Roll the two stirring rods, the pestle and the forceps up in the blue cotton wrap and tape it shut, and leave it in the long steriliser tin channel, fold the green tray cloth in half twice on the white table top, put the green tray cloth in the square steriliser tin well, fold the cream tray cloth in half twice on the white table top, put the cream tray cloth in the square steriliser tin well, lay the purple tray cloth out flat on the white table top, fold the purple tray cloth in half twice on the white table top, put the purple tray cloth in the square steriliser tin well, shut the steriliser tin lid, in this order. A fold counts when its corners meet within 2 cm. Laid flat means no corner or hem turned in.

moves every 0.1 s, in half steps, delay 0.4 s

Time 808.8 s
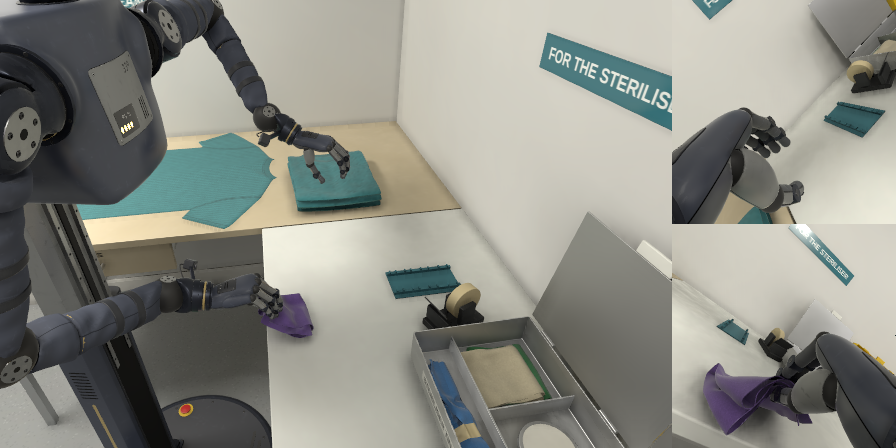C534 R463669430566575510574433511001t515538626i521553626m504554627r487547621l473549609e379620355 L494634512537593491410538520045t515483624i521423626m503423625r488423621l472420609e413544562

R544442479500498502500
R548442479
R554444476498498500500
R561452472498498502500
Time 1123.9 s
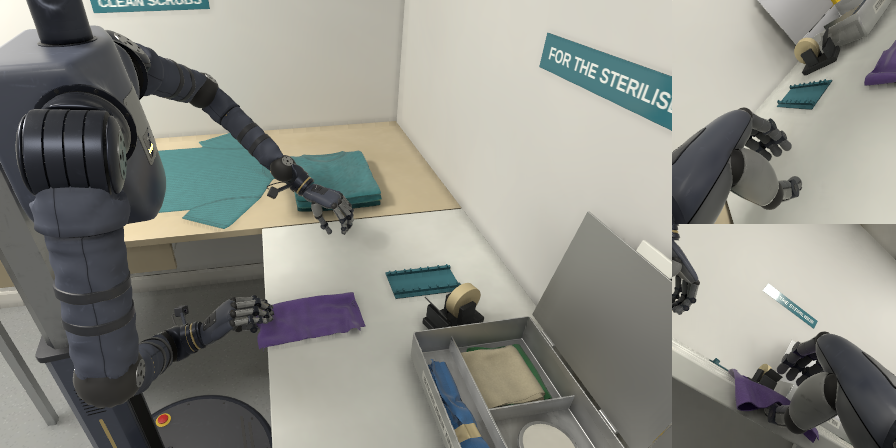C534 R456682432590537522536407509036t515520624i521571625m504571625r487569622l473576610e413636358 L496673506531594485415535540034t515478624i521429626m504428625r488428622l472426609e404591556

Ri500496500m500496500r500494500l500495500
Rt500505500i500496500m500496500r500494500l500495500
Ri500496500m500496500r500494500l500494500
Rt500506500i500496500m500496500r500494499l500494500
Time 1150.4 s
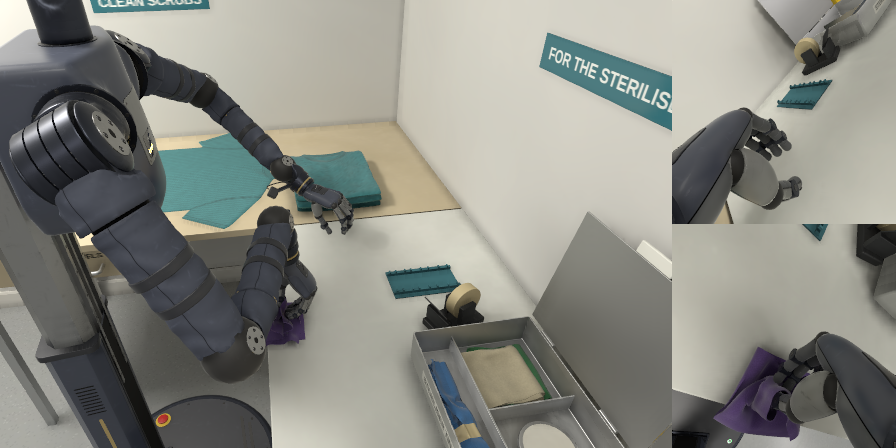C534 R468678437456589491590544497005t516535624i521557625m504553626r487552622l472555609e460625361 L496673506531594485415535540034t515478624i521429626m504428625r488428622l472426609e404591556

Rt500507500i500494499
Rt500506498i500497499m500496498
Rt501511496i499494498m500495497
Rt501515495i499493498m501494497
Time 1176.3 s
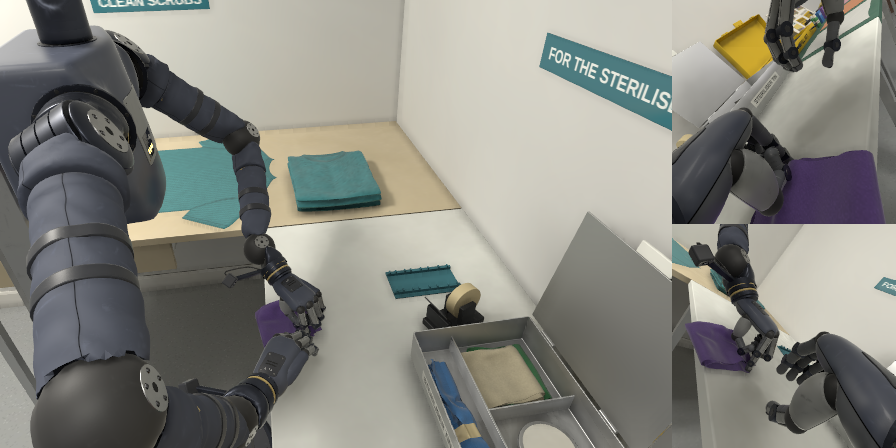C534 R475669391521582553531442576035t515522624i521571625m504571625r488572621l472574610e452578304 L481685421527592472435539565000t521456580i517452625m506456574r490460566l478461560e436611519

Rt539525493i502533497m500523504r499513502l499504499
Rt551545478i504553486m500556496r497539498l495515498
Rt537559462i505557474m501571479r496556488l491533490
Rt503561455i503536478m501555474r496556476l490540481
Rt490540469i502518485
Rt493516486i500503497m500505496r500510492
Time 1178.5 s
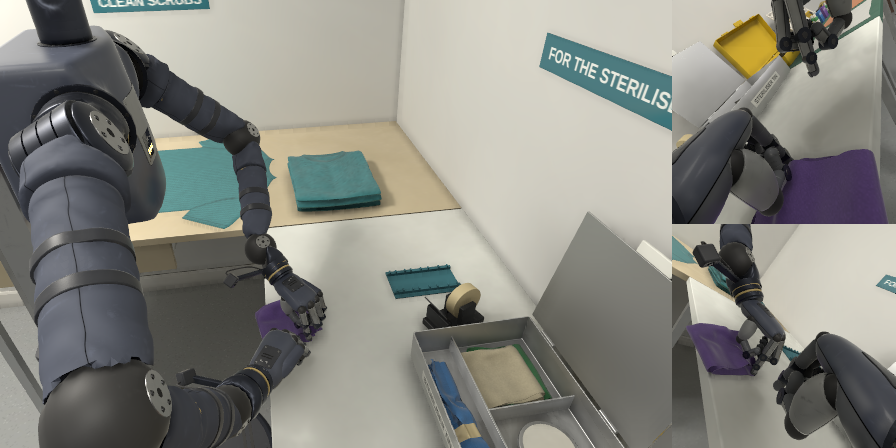C534 R473670396523583551534444576000t521544580i517549625m506544575r490540566l478539560e452580305 L481685421527592472435539565000t521456580i517453624m506456574r490460566l478461560e436611519

R478512542496510502500e498540522 L510502501
R487518528 L508502501
R491526515 L506502499
R495524511 Li500498501
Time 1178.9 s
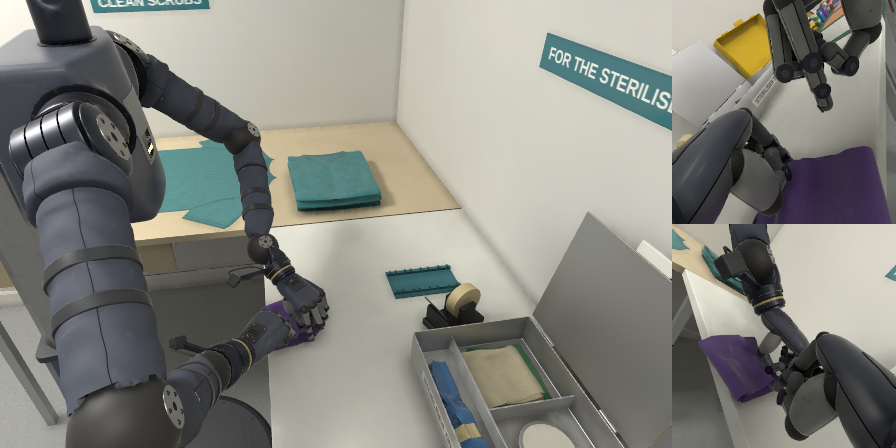C534 R466673410526586545543449574000t521544580i517548624m506544575r490540566l477539560e451591309 L483685421527592472435539565000t521456580i517453624m506456574r490460566l478461560e437611519

R495520509
hold
R500504500
hold
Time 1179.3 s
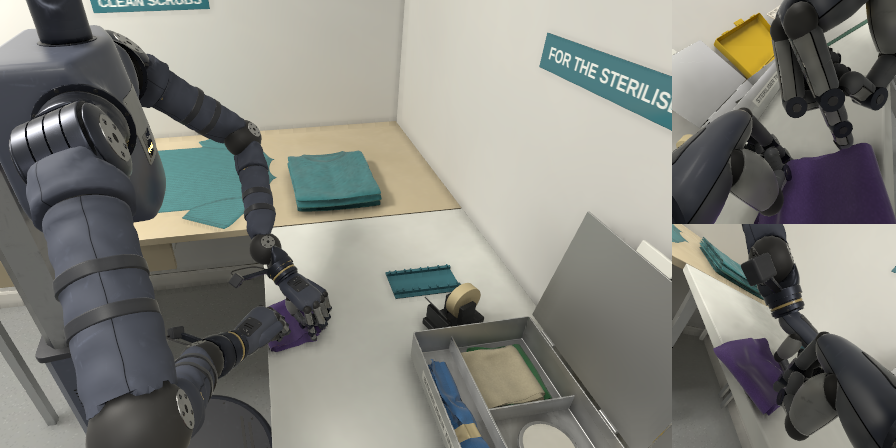C534 R463678415527586543546450573000t521544580i517548624m506544575r490540566l477539560e451599314 L484685421527592472435539565000t521456580i517453624m506456574r490460566l478461560e437610518

Li499499500
R500500498
R495508490
R492514483
R495514486 Li500501500
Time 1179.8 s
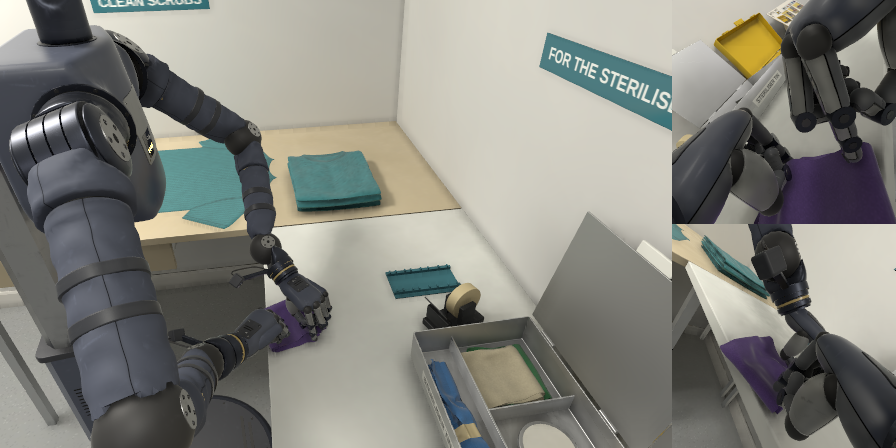C534 R462680416527586543546450573000t521544580i517548624m506544575r490540566l477539560e451601315 L484685421527592472435539565000t521456580i517452625m506456574r490460566l478461560e437610518

R497512494
R500512500 Li499500500
R500512500
R500510500 Li499499500
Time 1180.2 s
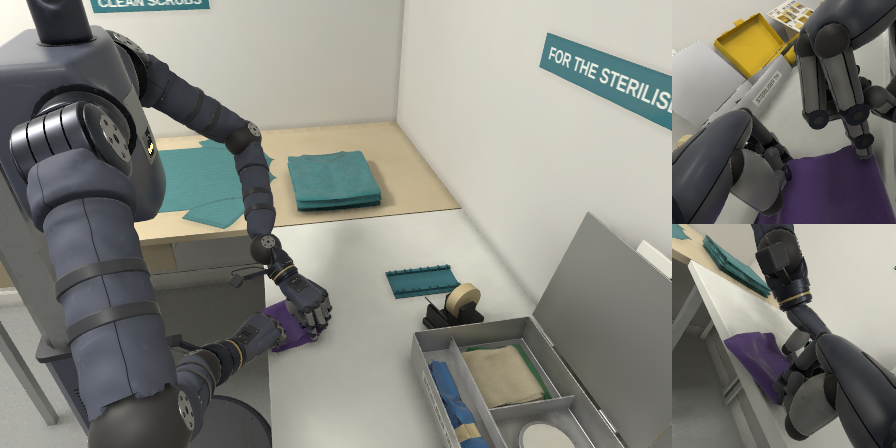C534 R461682413527586543546450573000t521544580i517548624m506544575r490540566l477539560e450601315 L484685421527592472435539565000t521456580i517452624m506456574r490460566l478461560e437610518

R502506500
Li499497501
hold
hold
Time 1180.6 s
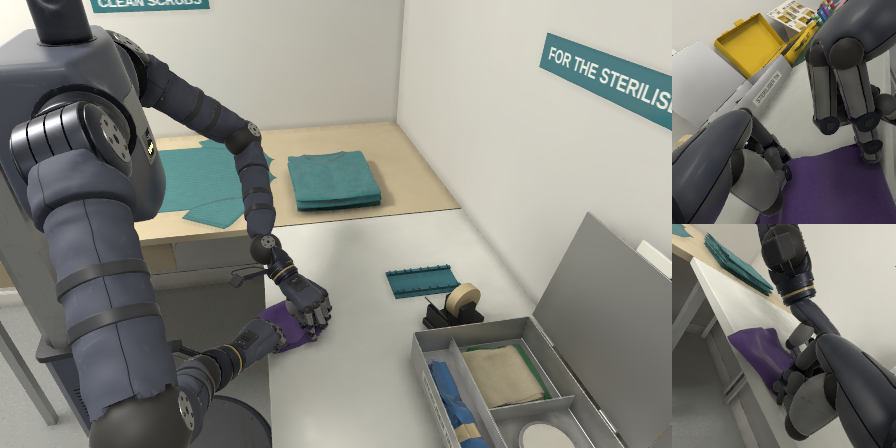C534 R461684413527586543546450573000t521544580i517548625m506544575r490540566l477539560e450602316 L484685421527592472435539565000t521456580i517453624m506456574r490460566l478461560e437610518

hold
L504502504
hold
Ri500499500 L507502505
L507502505
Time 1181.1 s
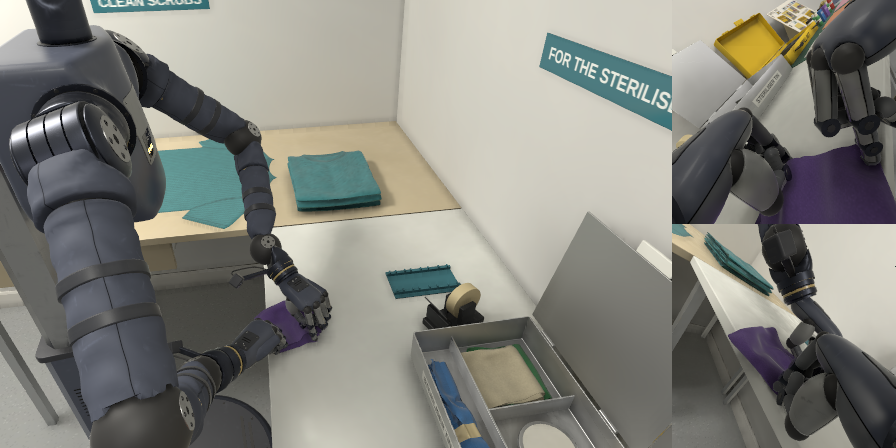C534 R461685413527586543546450573000t521544580i517548625m506544575r490540566l477539560e450602316 L484685421527592472435539565000t521456580i517452625m506456574r490460566l478461560e437610518

L509502505i499500500
L509502505
L507502505i500501500
R500500502 L505502506
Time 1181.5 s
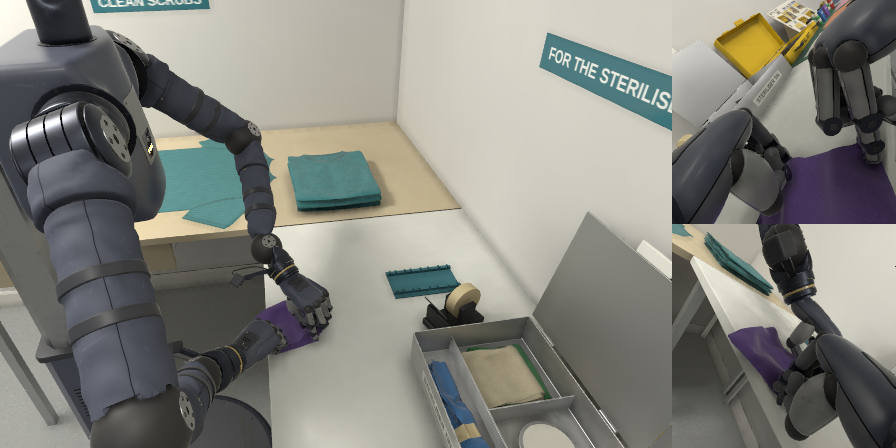C534 R461685413527586543546450573000t521544580i517548625m506544575r490540566l477539560e450602316 L485685422527592472435539565000t521456580i517451625m506456574r490460566l478461560e437610518

L505500506
L505502506e504496502
L504502504e504498500
hold
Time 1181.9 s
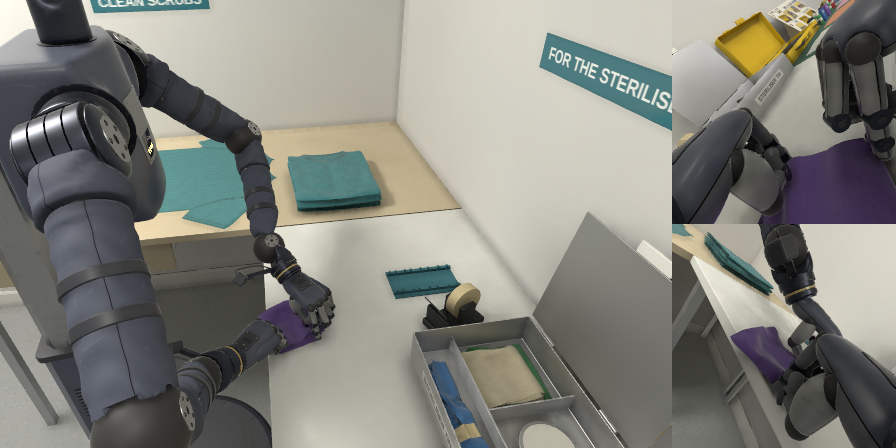C534 R461685413527586543546450573000t521544580i517547624m506544575r490540566l477539560e450602316 L486685422527592472435539565000t521456580i517451625m506456574r490460566l478461560e437610519

hold
hold
R500492500
R500482498
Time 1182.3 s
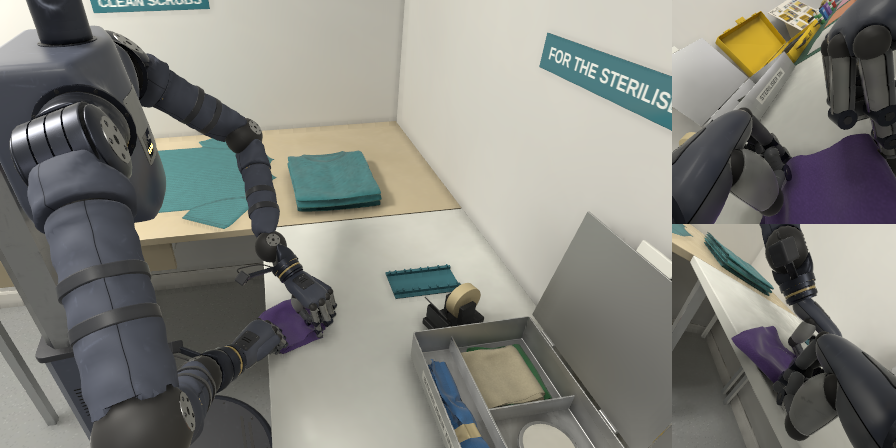C534 R461685413527586543546450573000t521544580i517547624m506544575r490540566l477539560e450602316 L487685423527592472435539565000t521456580i517452625m506456574r490460566l478461560e438609519

R500478498 Li500501500
R502482498
R510488503
R519494506
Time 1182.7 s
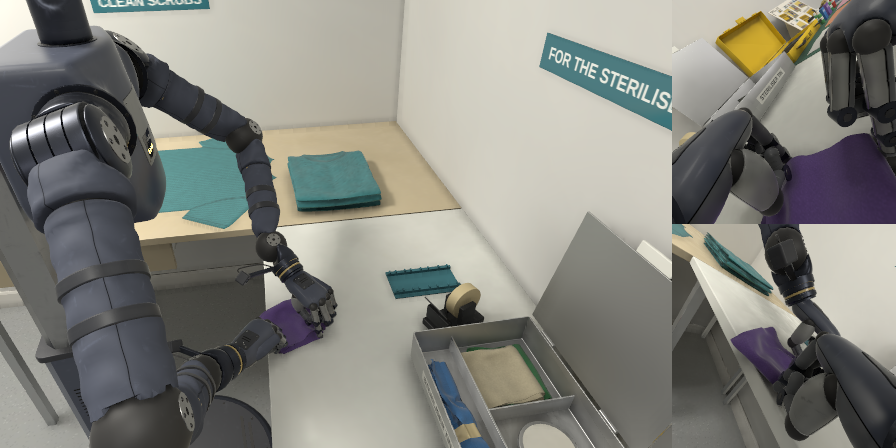C534 R461684413527586543546450573000t521544580i517547624m506544575r490540566l477539560e450602316 L487685423527592472435539565000t521456580i517452625m506456574r490460566l478461560e438609519

R523496508
R521496506
R511498505 Li500499500
R504500502
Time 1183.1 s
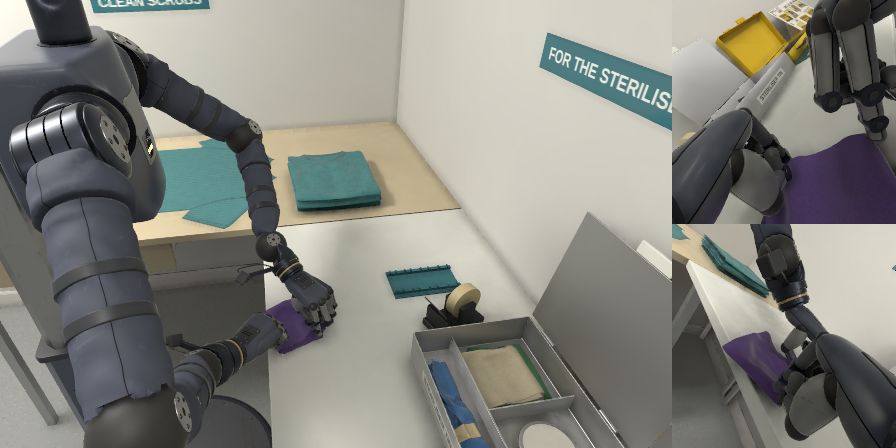C534 R463680413527586543546450573000t521544580i517547624m506544575r490540566l477539560e450600314 L487685423528592472435539565000t521456580i517453624m506456574r490460566l478461560e438609519

hold
Li499498501
hold
R500508496 Li499497501
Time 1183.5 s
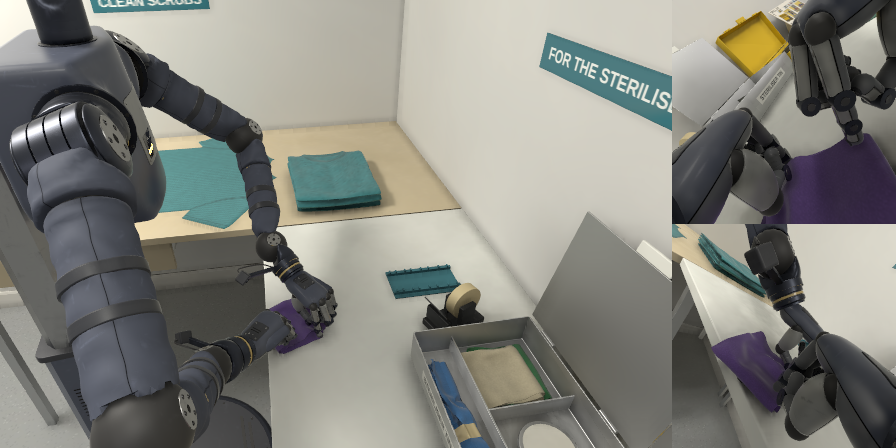C534 R466680414527586543546450573000t521544580i517547624m506544575r490540566l477539560e451599314 L487685423527592472435539565000t521456580i517453624m506456574r490460566l478461560e438609519

R499516494
R500516496
R500512498
R500512500
R500510500
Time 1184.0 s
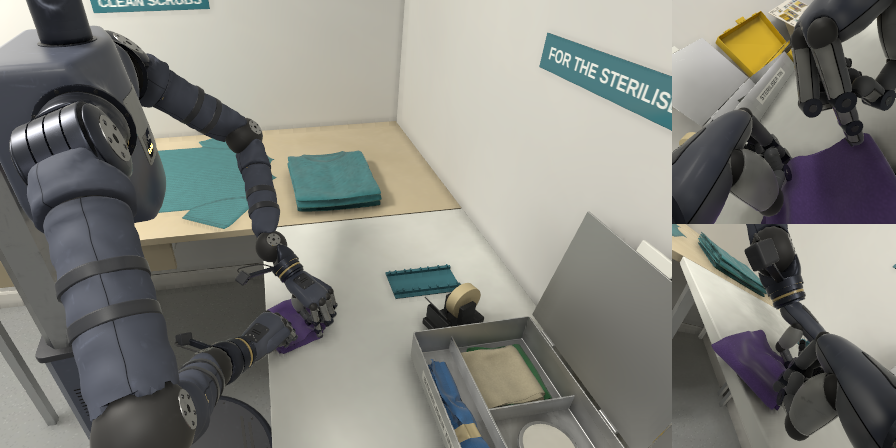C534 R466681414527586543546450573000t521544580i517547624m506544575r490540566l477539560e451600315 L487685423527592472435539565000t521456580i517452624m506456574r490460566l478461560e438609519

R500508500
R500506500
R500504500
Li499500500
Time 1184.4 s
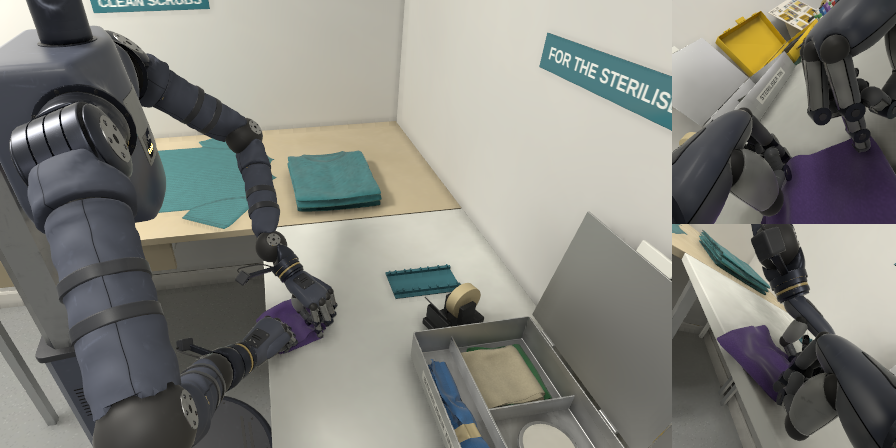C534 R466684413527586543546450573000t521544580i517548624m506544575r490540566l477539560e451601316 L487685424527592473435539565000t521456580i517451625m506456574r490460566l478461560e438609519

Li499500500
Li500501500
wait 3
L502502502
L504502504
L505502506
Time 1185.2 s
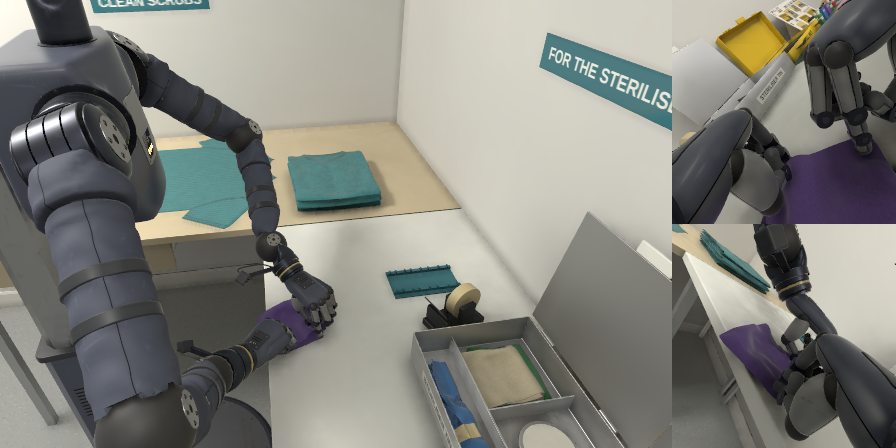C534 R466684413527586543546449573000t521544580i517548625m506544575r490540566l477539560e451602316 L487685423528592473435539565000t521456580i517452625m506456574r490460566l478461560e438609519

L505502506
L505502506
L507502505
L507502505
L507502505
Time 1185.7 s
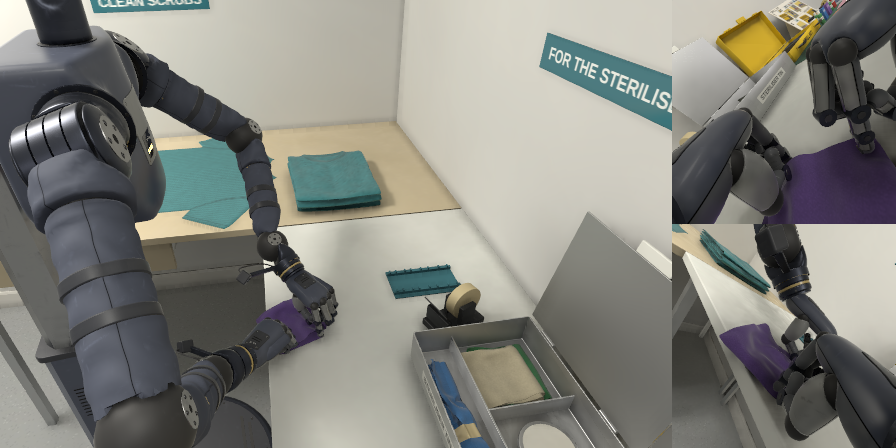C534 R466684413527586543546449573000t521544580i517548625m506544575r490540566l477539560e451602316 L488685424527592472435539565000t521456580i517452625m506456574r490460566l478461560e438609519

L505502506
hold
L502502504i500499500
Ri500498499
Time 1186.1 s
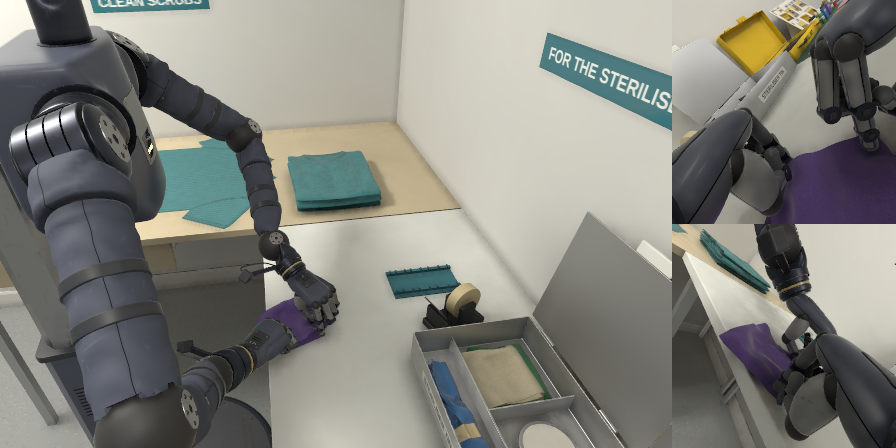C534 R466684413527586543546449573000t521544580i517549625m506544575r490540566l477539560e451602316 L488685425527592472435539565000t521456580i517453624m506456574r490460566l478461560e438609519

hold
Li500501500
Ri501497499 L502500500i500503499
Ri501496498 L502494500i500502499
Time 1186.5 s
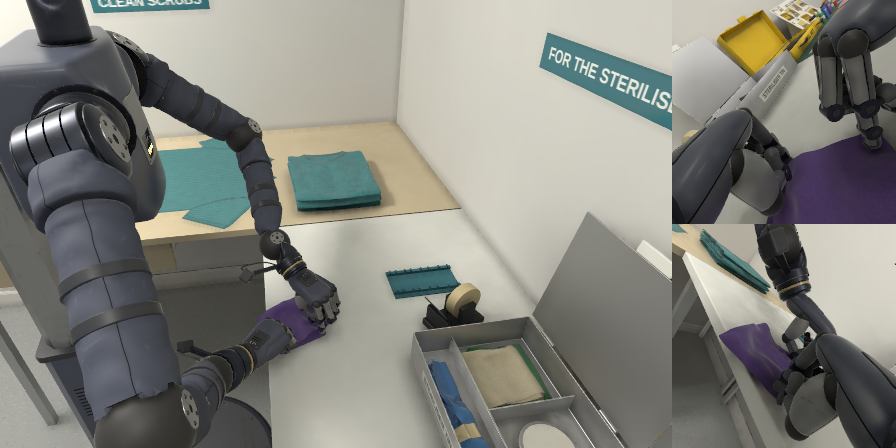C534 R466684413527586543546449573000t521544580i517549625m506544575r490540566l477539560e451602316 L489685425527592472435539565000t521456580i517452624m506456574r490460566l478461560e437609520

Ri501495498 L500488500i500500499
Ri501494498 L500480500i500499500
Ri501493498 L500474504i500501500
Ri501493497 L504478524i500501500e504478524
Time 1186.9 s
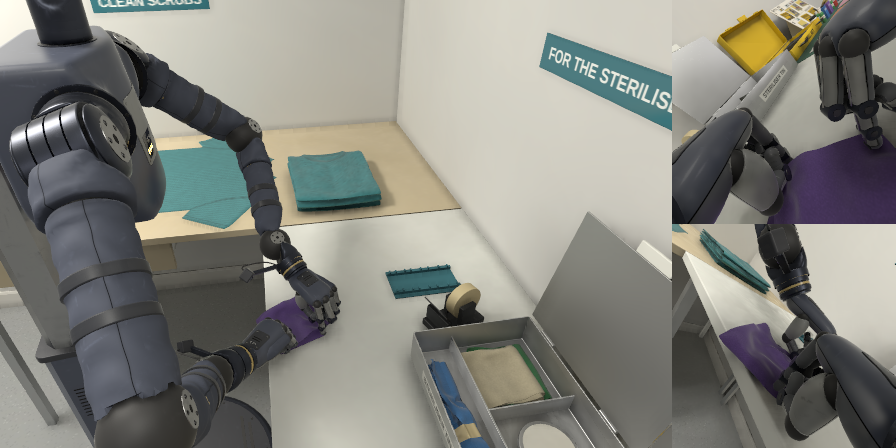C534 R466685413527586543546450573000t521544580i517549625m506544575r490540566l477539560e451602316 L489685425527592473435539565000t521456580i517454624m506456574r490460566l478461560e438609520

Ri501496498 L508486543i500501500e493480533
L509490549e486484536
Ri500497499 L511492545e485488532
L507496527i500499501e492492517
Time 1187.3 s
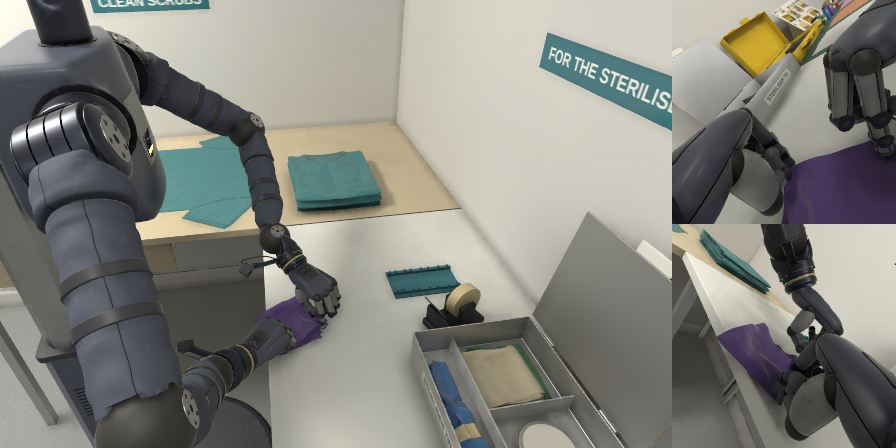C534 R466684413527586543546449573000t521544580i518545624m506544575r490540566l477539560e451602316 L489680426527592472435539565000t521456580i518454624m506456574r490460566l478461560e439606522

Le497498506
Li500498501
hold
Rt500501500i500498499
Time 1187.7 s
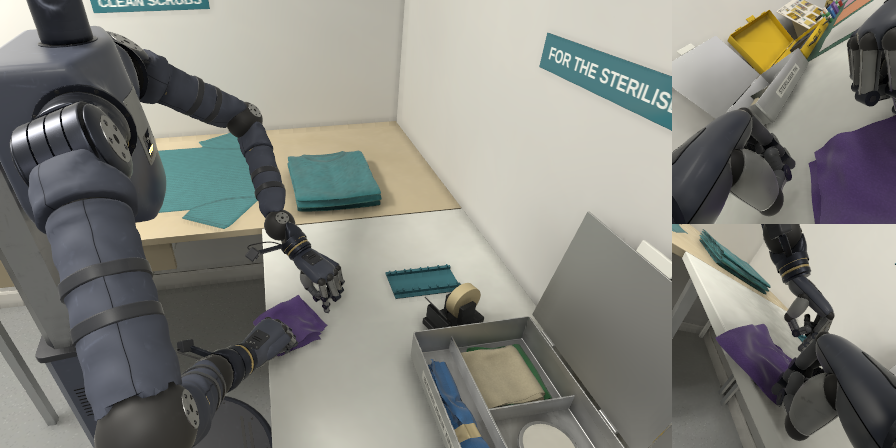C534 R466684414527586543546450573000t521544580i518542622m506544575r490540566l477539560e451602316 L491678437528592473435539565000t521456580i518454624m506456574r490460566l478461560e437602529

L500502498
Ri500500499 L496512482
Ri500501500 L493522469
Ri499502500 L495522474
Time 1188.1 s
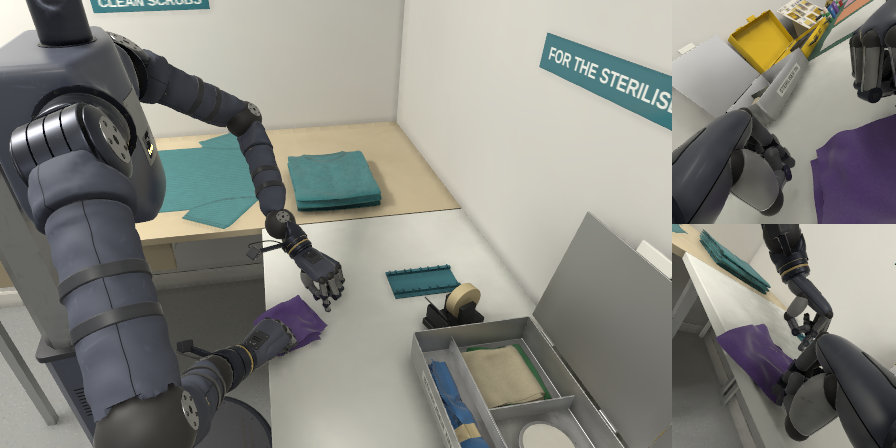C534 R466684413527586543546450573000t521543580i518542623m506544575r490540566l477539560e451602316 L491678437527592473435539565000t521456580i518452625m506456574r490460566l478461560e437602530

L497518490e495514486
L498514500e493510495
Ri500499500 L500512502e493510495
Ri500497499 L500510500e496508496
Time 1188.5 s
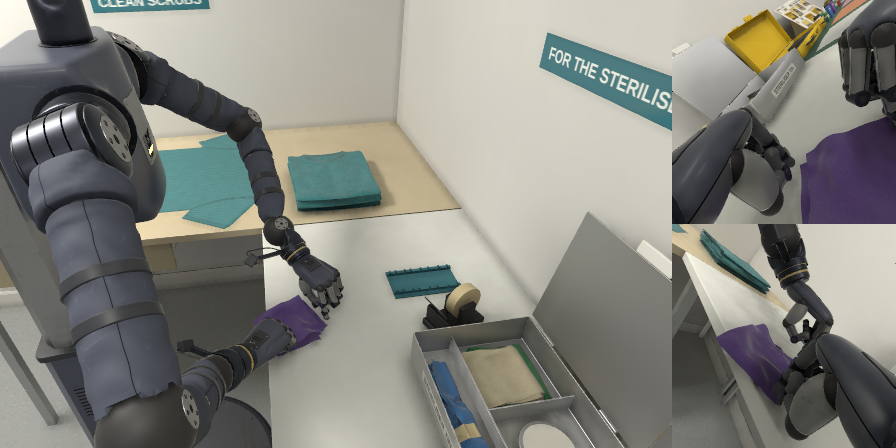C534 R466684413527586543546450573000t521544580i518543622m506544575r490540566l477539560e451602316 L490681432527592472435539565000t521456580i517452625m506456574r490460566l478461560e437605527

Ri500496499 L500506500e498504498
Ri501496498 Le498502498
hold
hold
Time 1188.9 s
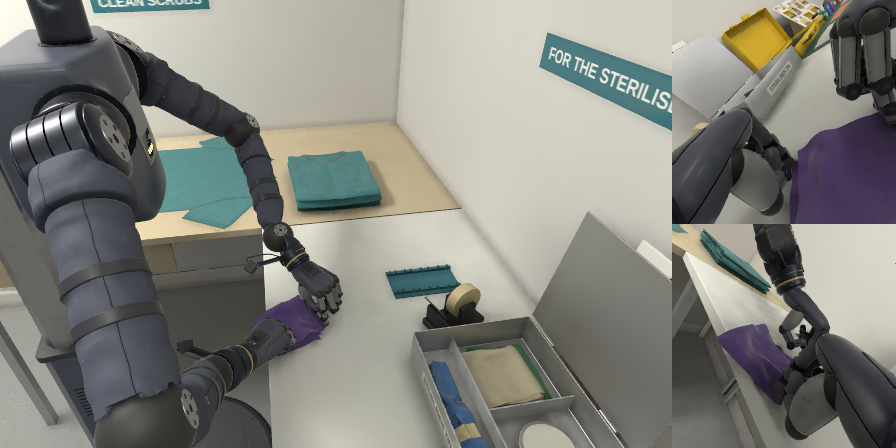C534 R466684413527586543546450573000t521544580i518544622m506544575r490540566l477539560e451602316 L490685432527592473435539565000t521456580i517452625m506456574r490460566l478461560e435608524

Ri500497499
Ri500497499 Li499501500
hold
Ri501497498 L500500498
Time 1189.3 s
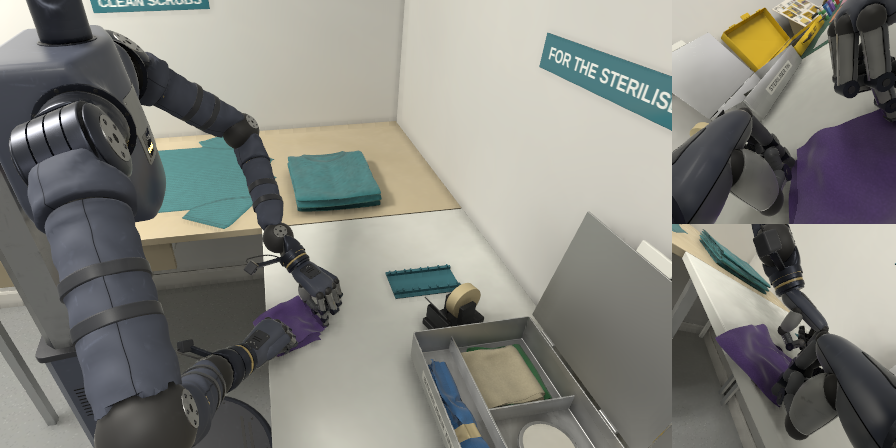C534 R466684413527586543546450573000t521544580i519542622m506544575r490540566l477539560e451602316 L490685432528592472435539565000t521456580i517452625m506456574r490460566l478461560e435608524

L500500496
L497502494
L497502492
Ri500497499 L497500490i499498501
L497500490
L497500492
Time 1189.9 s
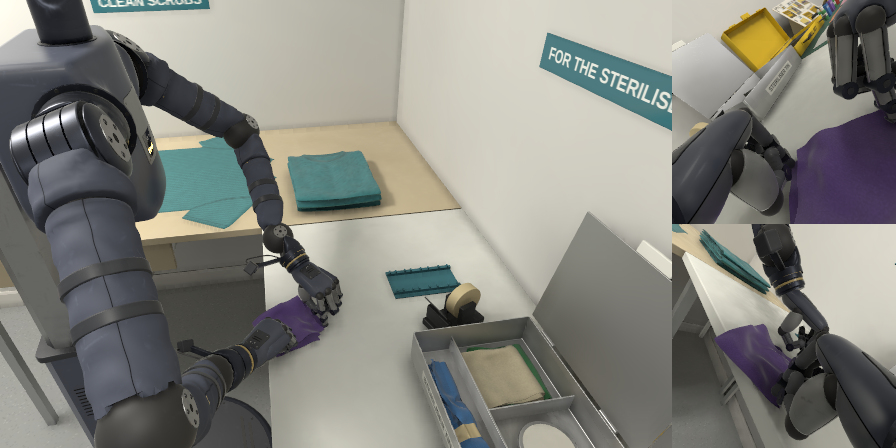C534 R466684413527586543546450573000t521544580i519540621m506544575r490540566l477539560e451602316 L490685432527592472435539565000t521456580i517454624m506456574r490460566l478461560e435608524

L497502492
L497502492
L497500492
Ri500498499 L497500492
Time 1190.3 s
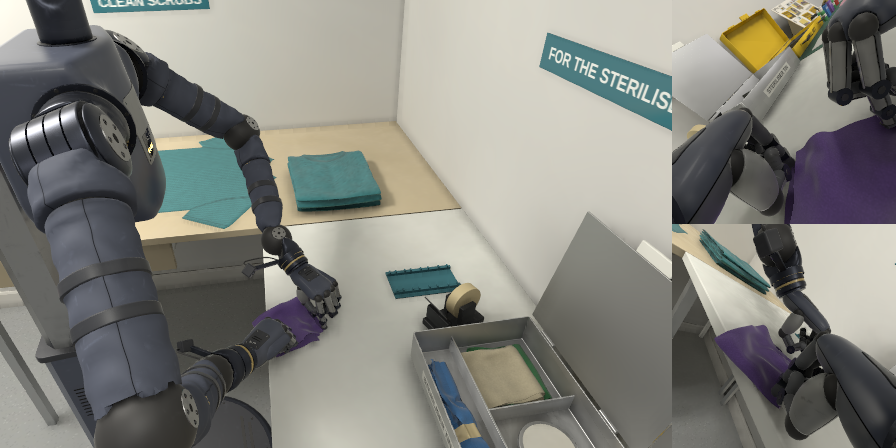C534 R466684413527586543546449573000t521544580i519540621m506544575r490540566l477539560e451602316 L489685430527592472435539565000t521456580i517452625m506456574r490460566l478461560e436608523

hold
hold
Ri500499499
hold
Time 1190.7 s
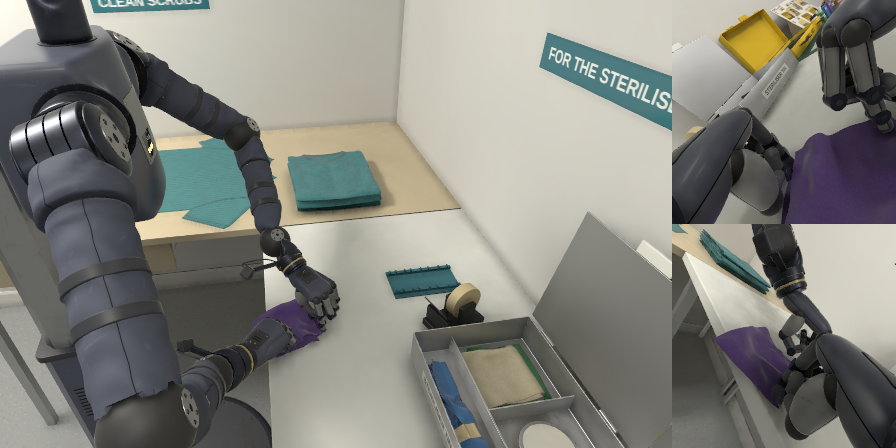C534 R466684414527586543546450573000t521544580i519540621m506544575r490540566l477539560e451602316 L489685428527592472435539565000t521456580i517451625m506456574r490460566l478461560e436609522

R500502498 Li500501500
R502496496502496500500
R504488496504494498500
R506482495506492495500
R510480495508488495500i498505503
R525484493510482495500i498508504
R544492493514478495500
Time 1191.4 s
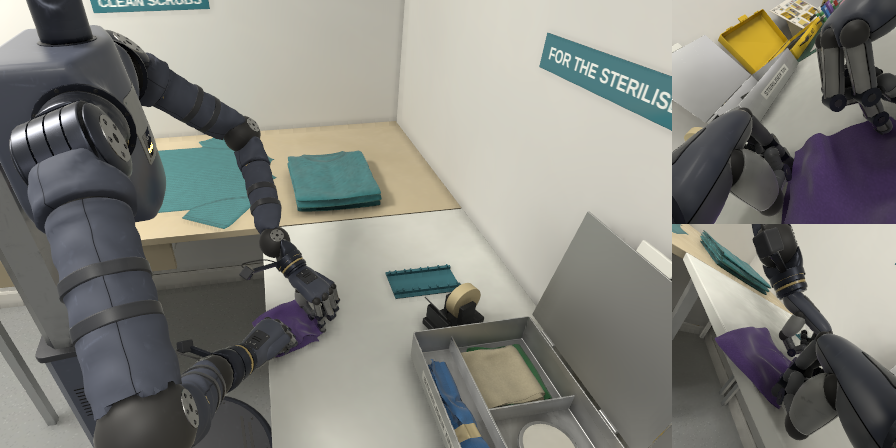C534 R466684413526586544545449573000t521544580i519540621m506544575r490540566l477539560e451601316 L489685428527592472435539565000t521456580i517452625m506456574r490460566l478461560e436609522

R550500501514476495500i499503501
R550506513510476497500
R542512522508480499500
R531516527506486499500 Li499499500
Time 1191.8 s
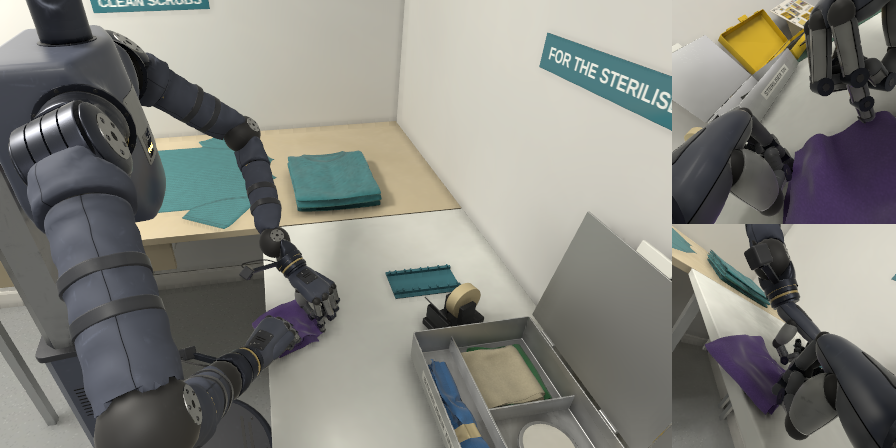C534 R469680412525583551536444574000t521544580i518545623m506544575r490540566l477539560e454597314 L489685428527592472435539565000t521456580i517453624m506456574r490460566l478461560e436609522

R516510516502492500500i500501500
R505502506 Li499498501
hold
hold
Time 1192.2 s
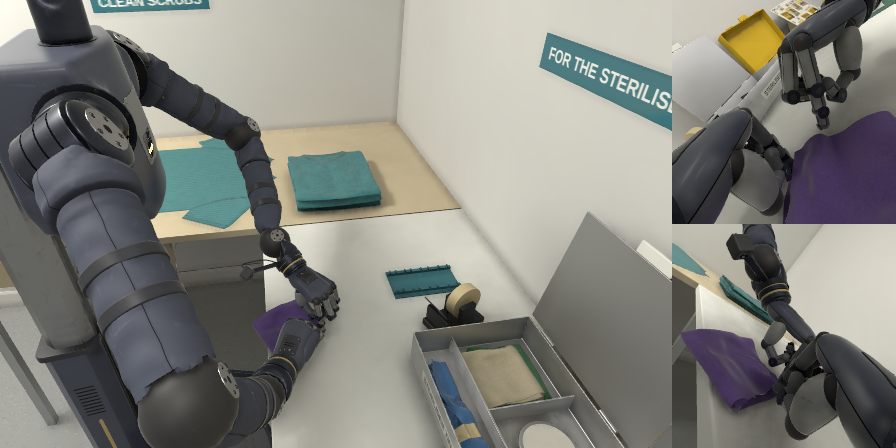C534 R479681414518577561521437574000t521544580i517547624m506544575r490540566l477539560e463597320 L489685428527592473435539565000t521456580i517453624m506456574r490460566l478461560e436609522

R498506500i500502501
R498512500
R498512500
R500510500
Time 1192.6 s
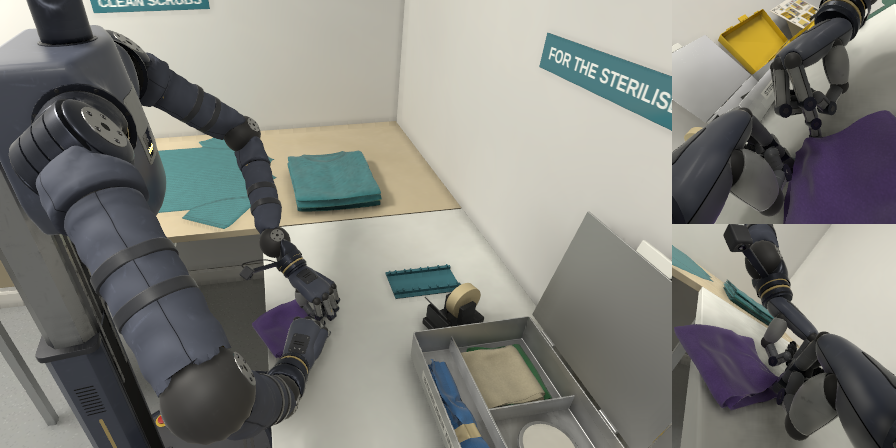C534 R481682417515577562519436574000t521544580i518546624m506544575r490540566l477539560e465598323 L489685428527592473435539565000t521456580i517452625m506456574r490460566l478461560e436609522

R500506502
R498504502
hold
Ri499500500
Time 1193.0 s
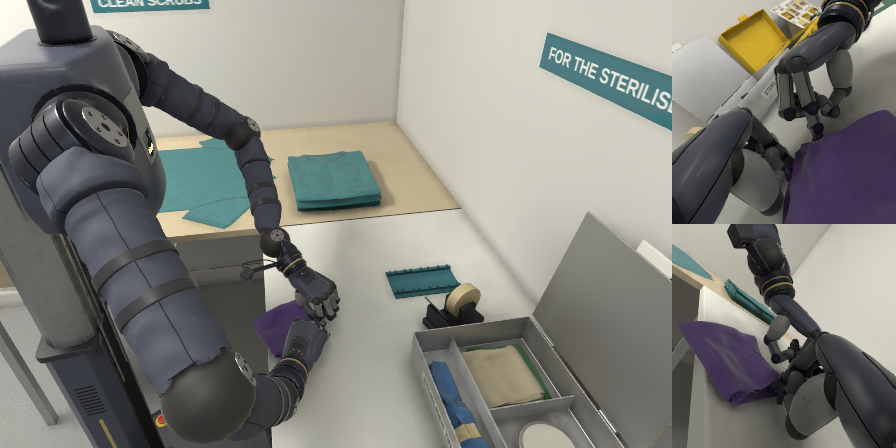C534 R481684417516577562519436574000t521544580i518548624m506544575r490540566l477539560e465599324 L489685428527592472435539565000t521456580i517451625m506456574r490460566l478461560e436609522

L498500496i500501500
L497500494
L495500494
L495500494
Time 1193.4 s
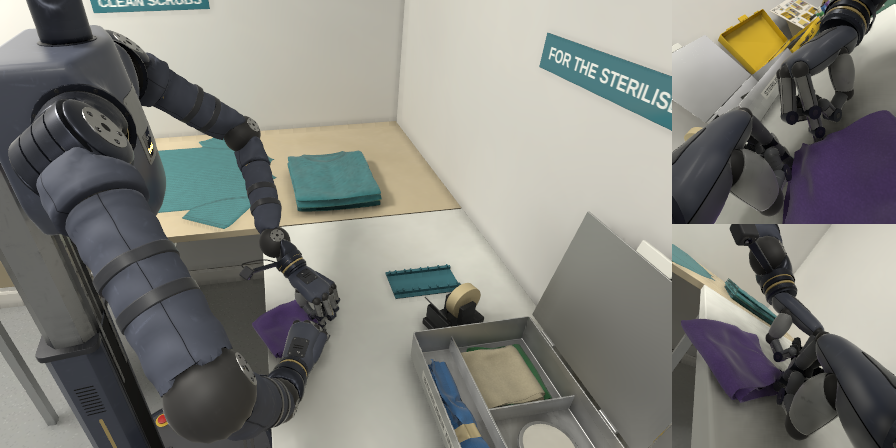C534 R481685417516577562519436574000t521544580i518548625m506544575r490540566l477539560e465600324 L489685428527592472435539565000t521456580i517451625m506456574r490460566l478461560e436609522

L495500492
L495500492
L495500494
L498500496e504500498
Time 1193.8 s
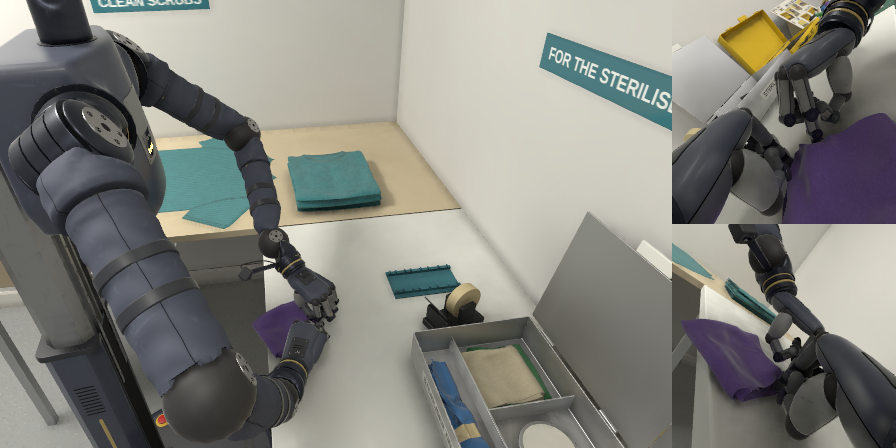C534 R481685417516577562519436574000t521544580i517548625m506544575r490540566l477539560e465600324 L488685427527592473435539565000t521456580i517452624m506456574r490460566l478461560e436609521

Ri500499500 L498500498e504500498
Le502500500
L500502500
hold
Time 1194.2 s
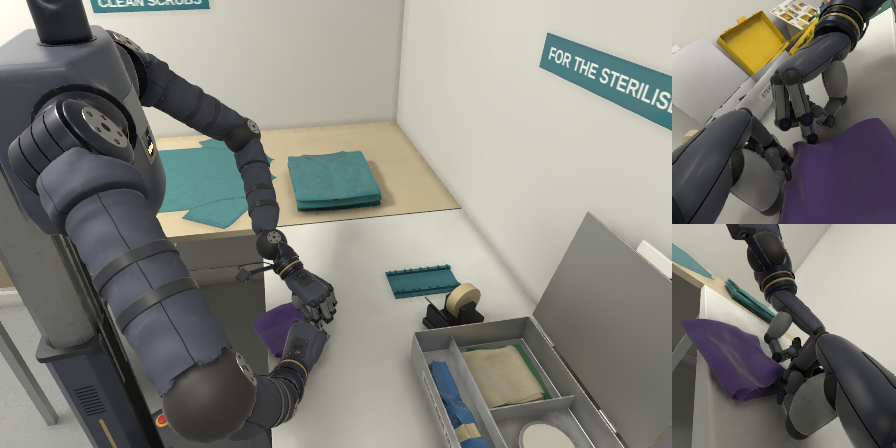C534 R481685417516577562519436574000t521544580i517548625m506544575r490540566l477539560e465600324 L487685425527592472435539565000t521456580i517453624m506456574r490460566l478461560e436610521

L500500500i500499500
Ri500498499
L502494502i499498501
L505486506
L509480513
L516478520i500499500
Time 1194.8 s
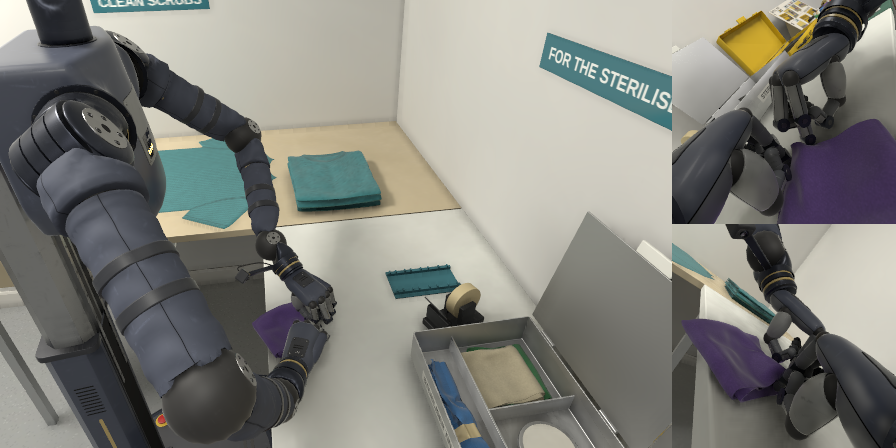C534 R481685417516577562519436574000t521544580i517548625m506544575r490540566l477539560e465600324 L487685425527592472435539565000t521456580i517453624m506456574r490460566l478461560e437609520

L519478524i500501500
L517480524e508476517
L509488513i500501500e505484512
L504494504e502496504
